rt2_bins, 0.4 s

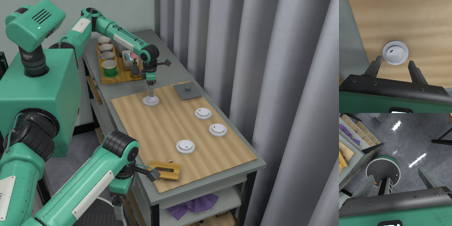R 356 -373 259, -1 0 -100, -23 -97 0, 110. L 423 432 80, 0 1 -100, 8 -100 -1, 66. Base. Camera 450 -998 1080, 4 78 -63, 100 -4 1

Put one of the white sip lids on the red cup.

0 128 128 128 128 128 128 0 128 128 105 126 128 128 101 128 128 128
